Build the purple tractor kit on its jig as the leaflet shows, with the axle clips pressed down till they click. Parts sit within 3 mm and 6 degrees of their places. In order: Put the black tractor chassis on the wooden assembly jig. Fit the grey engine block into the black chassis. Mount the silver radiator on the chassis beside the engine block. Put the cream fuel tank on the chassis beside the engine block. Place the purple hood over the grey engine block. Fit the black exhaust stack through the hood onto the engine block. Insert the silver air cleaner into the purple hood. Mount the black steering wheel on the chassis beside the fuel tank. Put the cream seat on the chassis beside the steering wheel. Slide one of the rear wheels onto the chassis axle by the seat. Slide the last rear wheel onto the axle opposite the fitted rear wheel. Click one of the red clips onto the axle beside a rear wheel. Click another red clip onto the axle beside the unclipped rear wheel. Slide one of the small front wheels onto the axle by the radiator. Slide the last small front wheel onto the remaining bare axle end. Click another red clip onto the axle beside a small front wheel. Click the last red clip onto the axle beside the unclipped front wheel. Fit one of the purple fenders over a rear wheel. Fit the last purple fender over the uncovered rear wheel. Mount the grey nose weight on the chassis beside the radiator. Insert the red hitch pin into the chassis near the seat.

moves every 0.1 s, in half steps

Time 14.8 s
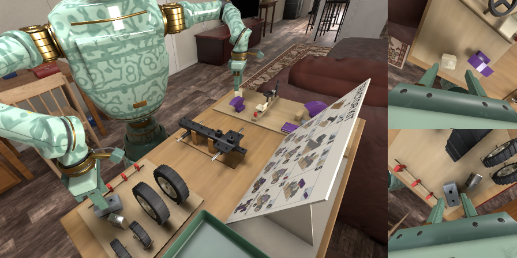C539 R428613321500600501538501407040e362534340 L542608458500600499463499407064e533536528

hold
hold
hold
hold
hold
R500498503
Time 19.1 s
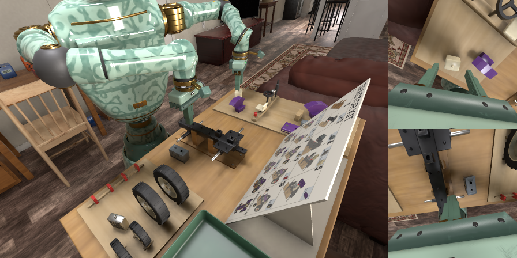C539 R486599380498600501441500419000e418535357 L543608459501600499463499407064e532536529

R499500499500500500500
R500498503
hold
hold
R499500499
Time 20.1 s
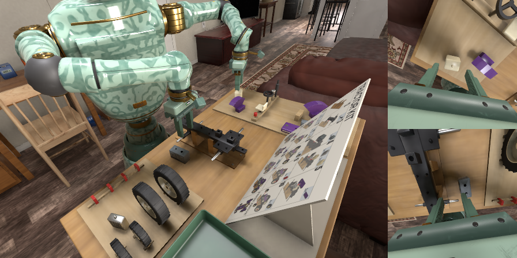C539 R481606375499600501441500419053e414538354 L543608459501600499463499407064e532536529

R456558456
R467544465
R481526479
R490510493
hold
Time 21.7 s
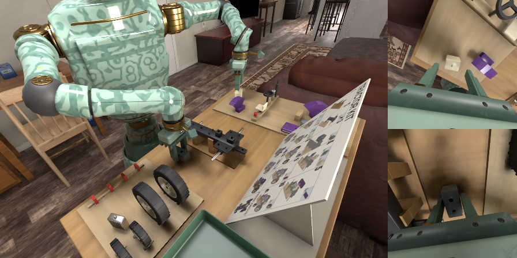C539 R475625369500600501442500419040e407549351 L543608459501600499463499407064e532536529

R499500501500500500460
hold
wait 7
R497500500
hold
hold
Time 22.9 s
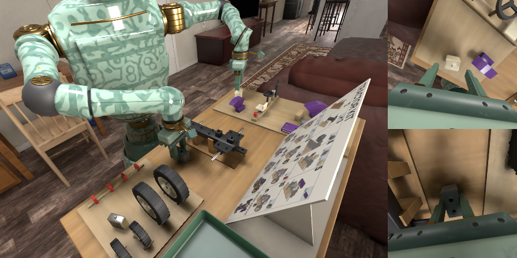C539 R475625369500600501442500419032e407549351 L543608459501600499463499407064e532536529

R500480500
R500458500
R503434503
R505418509
R516414518500502500500
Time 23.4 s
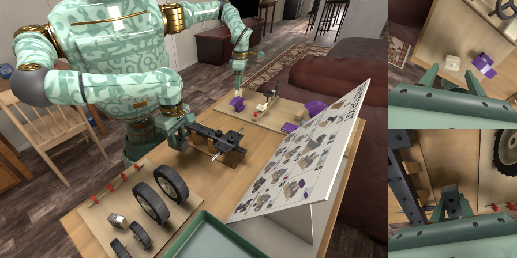C539 R476610369500600500442500419032e407541350 L543608459501600499463499407064e532536529

R530420527500504500500
R547444538500506500500
R556468549500508500500
R557484556499510499500
R552492556499508499500
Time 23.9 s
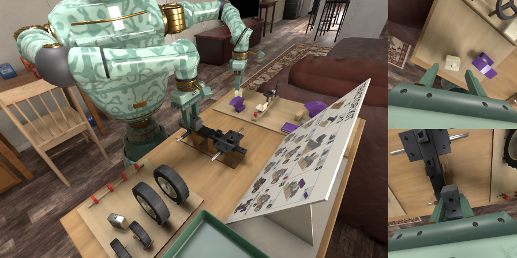C539 R490599381500600500436500423032e419534358 L543608459501600499463499407064e532536529

R534504542499506499500
R516512526
R504510510
hold
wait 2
R499500501
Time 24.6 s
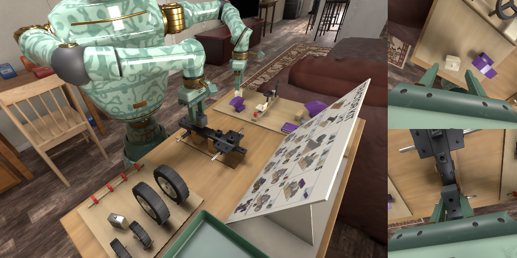C539 R493601386500600500435500424032e425536363 L543608459501600499463499407064e532536529

R500504500503500500500
R500508500
R500510500
R499510501
R499508501
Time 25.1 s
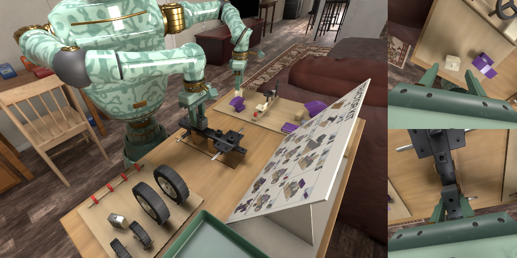C539 R493604386500600501435501424032e425538363 L543608459501600499463499407064e532536529

R499508499
R499508499
R499506501
hold
hold
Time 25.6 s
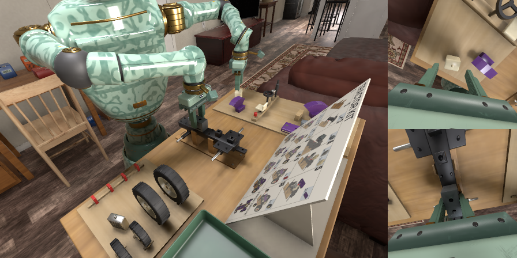C539 R493605386500600501435501424032e425539363 L543608459501600499463499407064e532536529

R500498500
hold
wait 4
R499500501500500500511
hold
hold
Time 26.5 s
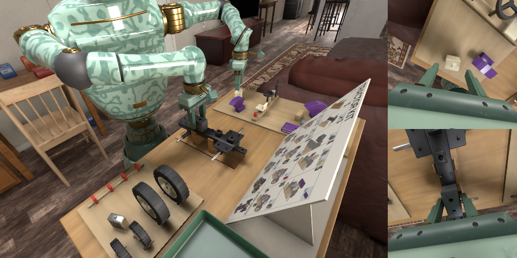C539 R493605386500600501435501424043e425539363 L543608459501600499463499407064e532536529

hold
R500486500
R499464501
R495440494500502500500
R488420484500506500500
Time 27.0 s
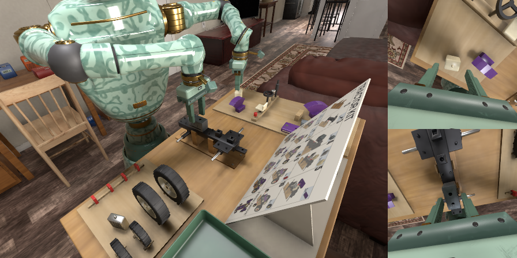C539 R492596385500600501434501425043e424534362 L543608459501600499463499407064e532536529

R474426464500516500500
R458452438499528501500
R451478420500534500500
R448492415501536501500
R445500415501536501500
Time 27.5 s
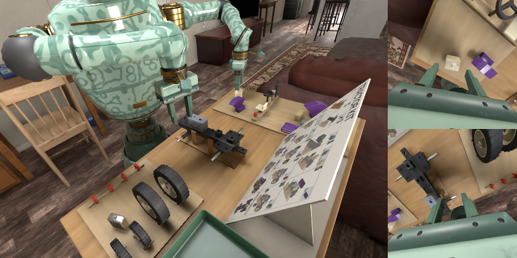C539 R481587366500600501416501446043e411527352 L543608459501600499463499407064e532536529

R444502416499536501500
R444502416499536501500
R442502417500536500500
R441506416500538500503
R439506417500536500500
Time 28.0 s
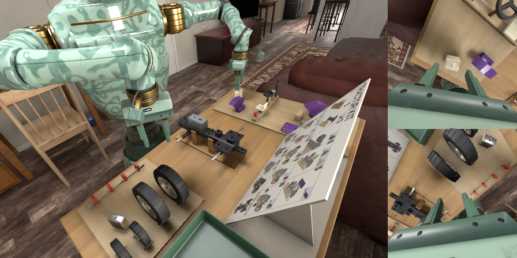C539 R465588343500600501402500479046e393528343 L543608459501600499463499407064e532536529

R439506420499536501500
R438506418499536501500
R437508417501536501503
R438508418500536500500
R439518423500534500500
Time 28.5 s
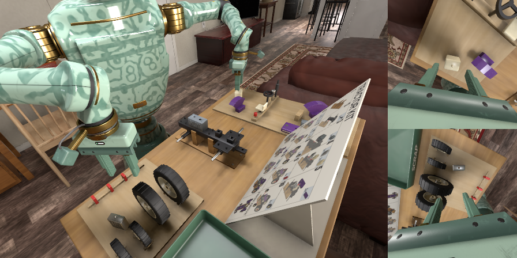C539 R447591321500600501401500513049e379530340 L543608459501600499463499407064e532536529

R445532429500532500500
R455550443499526501500
R472568464499516501500
R486570483
R496558493500502500500
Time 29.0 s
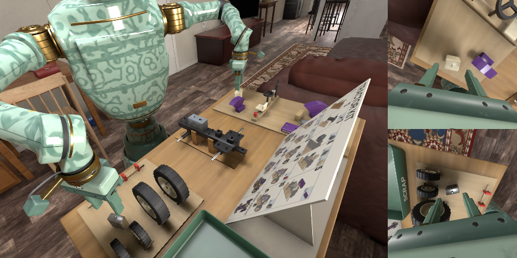C539 R439605310499600501404499529049e374538340 L543608459501600499463499407064e532536529

R500536500
R501514501
hold
hold
hold
hold
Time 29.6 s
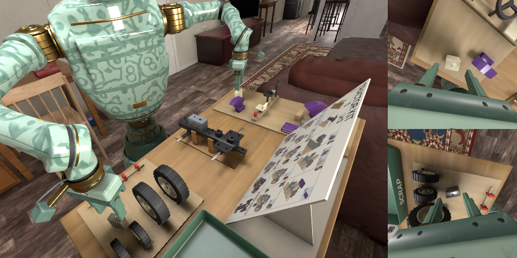C539 R439610310500600501404499529049e374541340 L543608459501600499463499407064e532536529

R499518501499502499500
R499536501
R499544501499502499500
R500544500
R500534500
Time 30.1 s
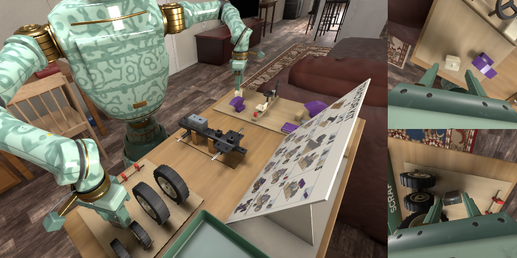C539 R439620310500600501405500531049e375546341 L543608459501600499463499407064e532536529

R499524499
hold
R499502501
hold
R500500500499500501460
R500500500500500500460
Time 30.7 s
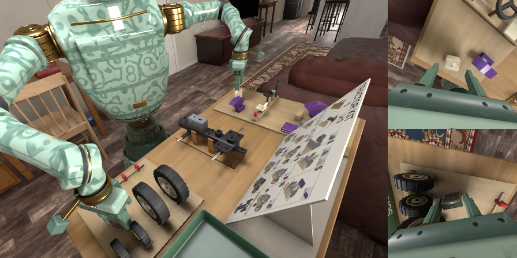C539 R438622310500600500405500531044e375548341 L543608459501600499463499407064e532536529

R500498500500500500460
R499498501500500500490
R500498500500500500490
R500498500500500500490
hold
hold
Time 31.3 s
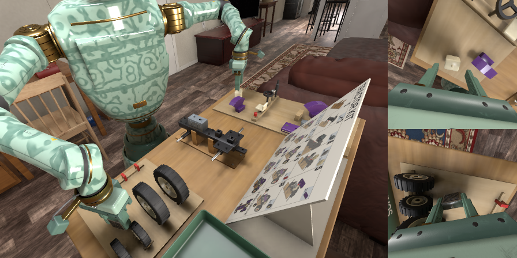C539 R439622310500600500405500531041e376548341 L543608459501600499463499407064e532536529

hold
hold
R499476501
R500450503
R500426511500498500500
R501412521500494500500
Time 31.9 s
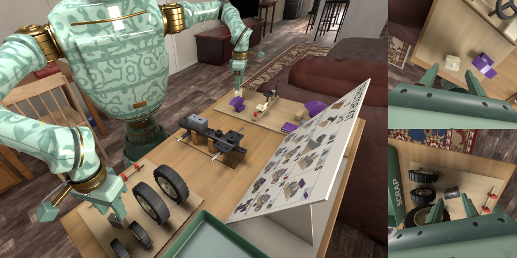C539 R439610311500600500404501530042e373543340 L543608459501600499463499407064e532536529

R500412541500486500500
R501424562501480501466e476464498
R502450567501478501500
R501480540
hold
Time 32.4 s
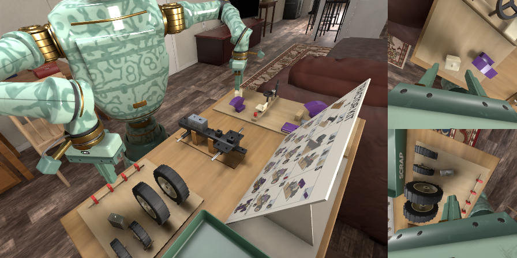C539 R439596323500600499401501516000e368534339 L543608459501600499463499407064e532536529

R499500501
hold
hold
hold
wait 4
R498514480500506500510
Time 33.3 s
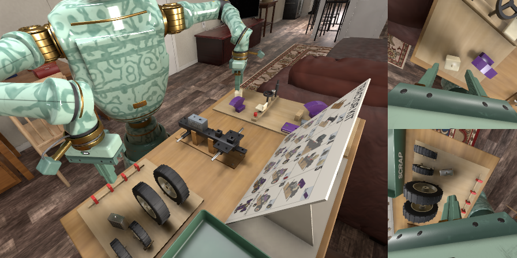C539 R439597323500600500401500517000e368534339 L543608459501600499463499407064e532536529

R497530459500512500537
R498542448500516500500
R498548448500516500516
R499544460500512500500
R499536476500508500500
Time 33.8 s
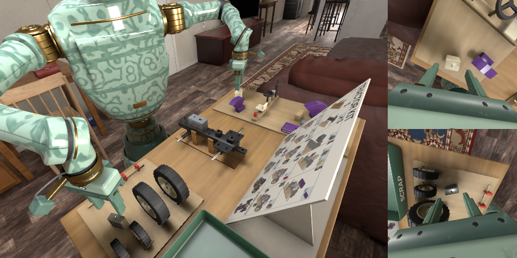C539 R439608311500600501404499529050e373541340 L543608459501600499463499407064e532536529

R499520490
hold
R500500500
hold
R500502500
R501516501
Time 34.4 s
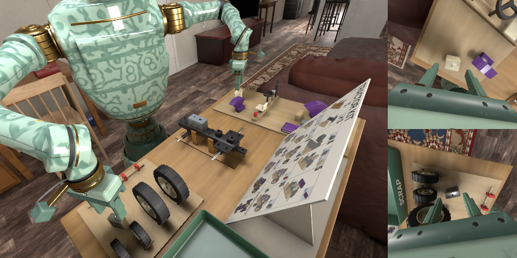C539 R439610310500600501405499530050e374542340 L543608459501600499463499407064e532536529

R501532501499502499500
R500542500
R499544499
R499536501
R499522501
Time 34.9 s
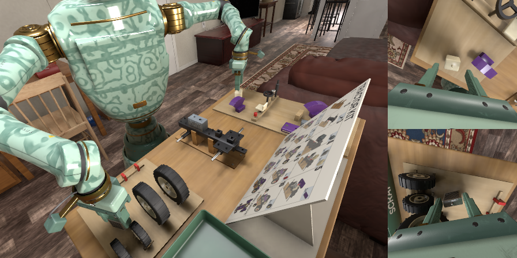C539 R439621310500600500405500531050e375548341 L543608459501600499463499407064e532536529

R500510500
hold
hold
R499498501500500500460
R499500501500500500460
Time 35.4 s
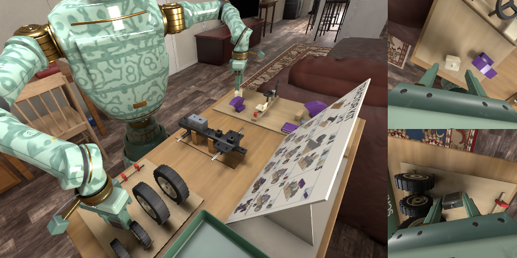C539 R439622310500600500405500531042e375549341 L543608459501600499463499407064e532536529

R500500500500500500490
R500500500500500500490
R500500500500500500490
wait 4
R499476501
R500450503
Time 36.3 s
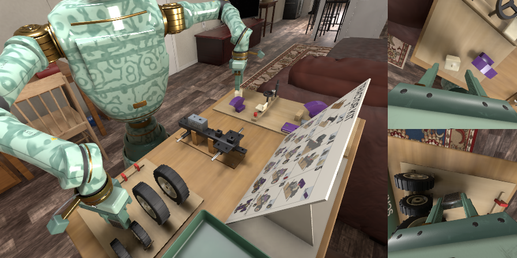C539 R439621310500600500405500531041e375548341 L543608459501600499463499407064e532536529

R501424507500498500500
R501410518500496500500
R504406537500490500500
R508414555501482501500
R511432574501476501500
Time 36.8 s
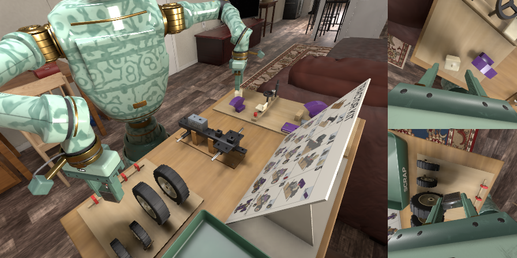C539 R440598317500600499403501523041e371535339 L543608459501600499463499407064e532536529

R514452588503472500500
R516470600503470500500
R517484604501468501500
R522494606501466501500
R523498604501466501500
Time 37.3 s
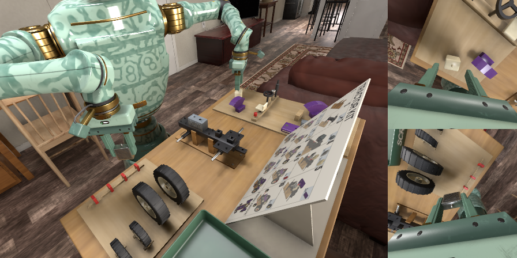C539 R445590343500600500400500495041e372531339 L543608459501600499463499407064e532536529

R529500604501464499500
R535500602501464499500
R542504598501464501500
R549506591501464501500
R556510584501464499500
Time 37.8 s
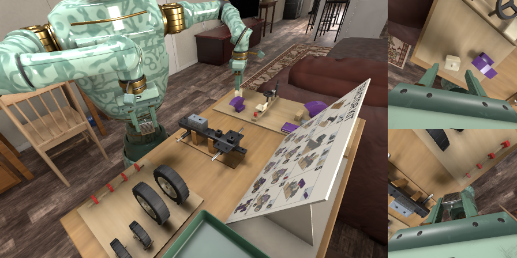C539 R456591370500600500407500462041e389531342 L543608459501600499463499407064e532536529

R564512577501464499500
R571514571500464500500
R577516565500464500500
R577518562500464497500
R572518556500468497500
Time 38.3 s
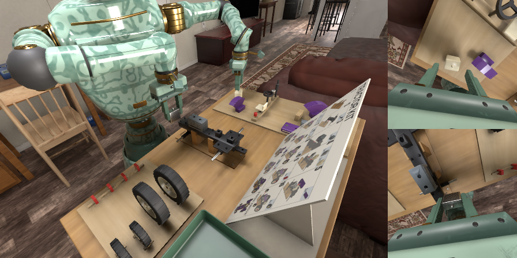C539 R475596389499600501426500433041e412533353 L543608459501600499463499407064e532536529

R554520540500476497500
R532522522500486497500
R514516509
hold
R499498499500500500500
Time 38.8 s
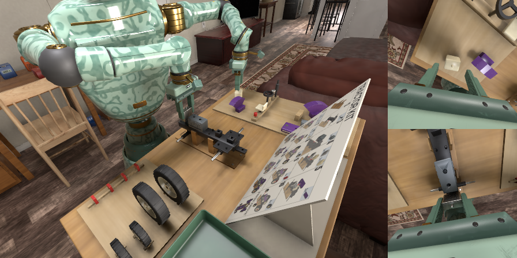C539 R483600395500600501434501425041e420535359 L543608459501600499463499407064e532536529

hold
hold
hold
hold
R500502500
R500506500501500499500
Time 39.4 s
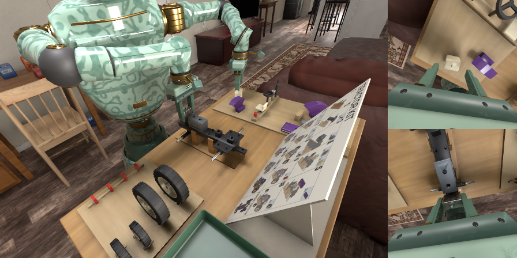C539 R483600395500600501434501425041e420535359 L543608459501600499463499407064e532536529

R500508500
R500508500
R500510500
R500510500
R499510501
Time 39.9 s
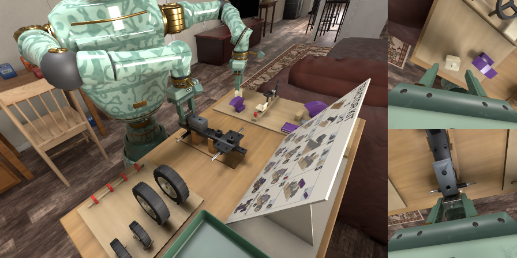C539 R484603395501600502434502425041e420537359 L543608459501600499463499407064e532536529

R500510500
R500506500
hold
hold
R500500500
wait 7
R500498500500500500512
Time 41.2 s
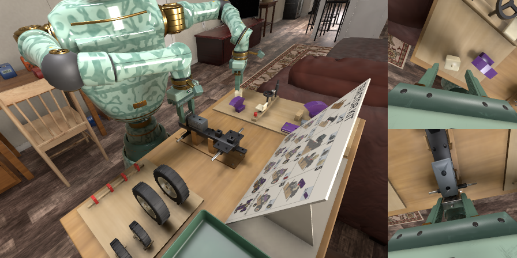C539 R484604395501600501434501425041e420538359 L543608459501600499463499407064e532536529

R500500500
hold
hold
R499498501
R499484501
R499464501
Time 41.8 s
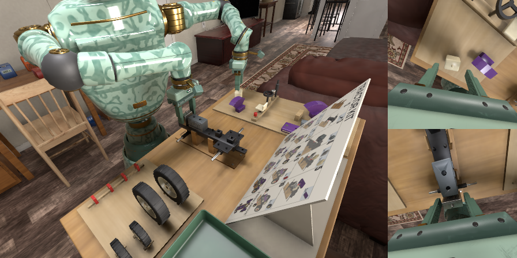C539 R484603395501600502434501425053e420537359 L543608459501600499463499407064e532536529

R492442497
R479424489500502500500
R456432476
R429458459500504500497
R411476449500506500500
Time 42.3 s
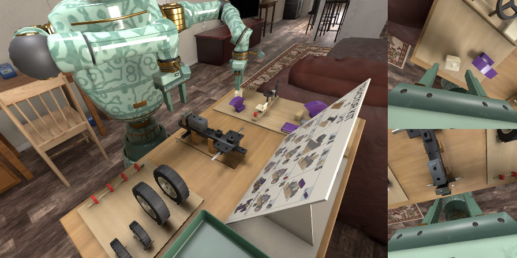C539 R474587389501600501433502426050e411527352 L543608459501600499463499407064e532536529

R406480446499506501500
R407480447500506503500
R408480449500506503500
R407480447500506503500
R407480447500506503497
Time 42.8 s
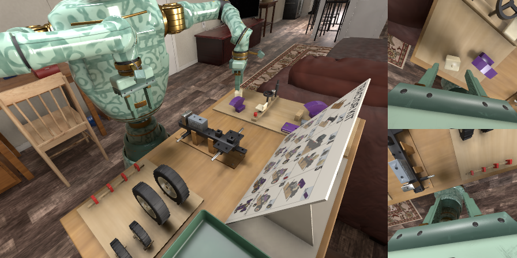C539 R452582376501600500429501429050e384523342 L543608459501600499463499407064e532536529

R407480447501506501500
R407482447501506501500
R407480447499506501500
R407480447499506501500
R410482450500506503500
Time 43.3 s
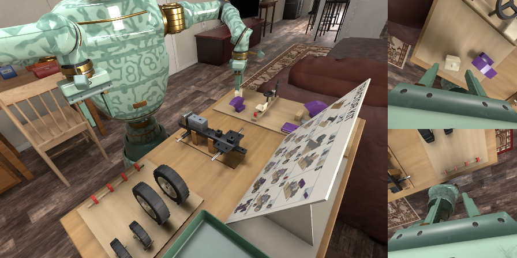C539 R425576360502600500425501434047e353520342 L543608459501600499463499407064e532536529

R414484452500506503500
R428484458500504503500
R446488468500504503500
R467494482
R485498492
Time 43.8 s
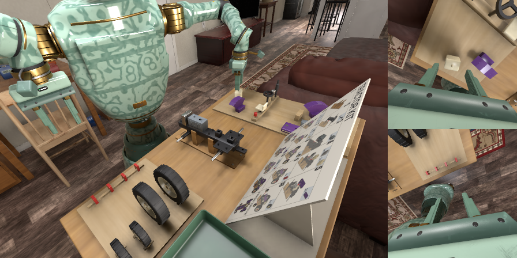C539 R408573350500600500422500437047e335520348 L543608459501600499463499407064e532536529

R496500498500500500500
hold
hold
L500510500
L500530500500500500497
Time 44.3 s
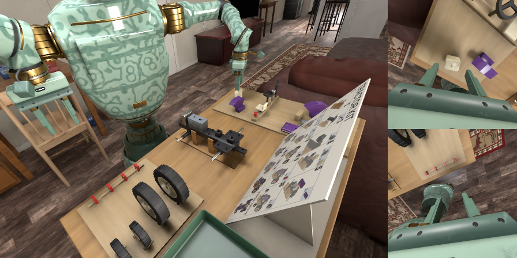C539 R407573350500600500422500437047e334520349 L543609459501600499463499407064e533536529

L500542500
L499548501500500500489
L499540501
L500526500
L500510500
